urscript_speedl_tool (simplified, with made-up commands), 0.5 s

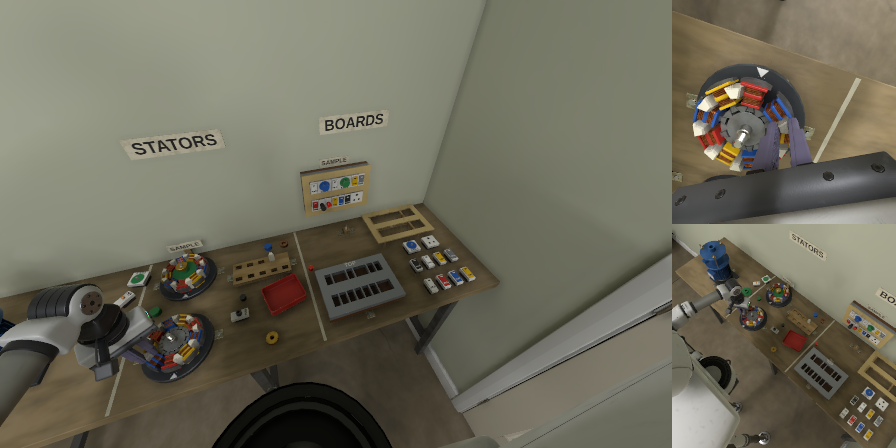R -433 582 192, 1 100 1, -66 1 -75, 13. Base. Camera 640, 0 68 73, 100 0 0

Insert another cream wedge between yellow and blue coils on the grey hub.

speedl(in_tool([0.001, 0.001, -0.014, 0.00, 0.00, 0.00]), a=5)
rq_move(200)
set_base([0.000, 0.000, 0.000])
